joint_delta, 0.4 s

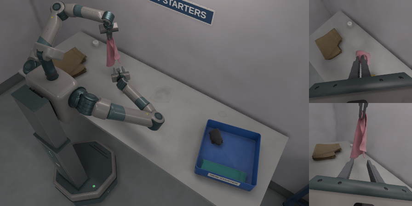R joints 50 49 -65 140 -158 45 -134, 547 -33 257, 61 73 -31, 77 -64 1, 50. L joints 119 18 -101 94 96 -101 123, 642 118 417, 26 34 -91, 79 -61 0, 6. Torso joints 759. Base. Camera -426 -1042 1565, 52 35 -78, 59 -81 2

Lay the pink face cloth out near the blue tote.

R495495509503503510496500 L510491481492513507525499 T499 B500500500
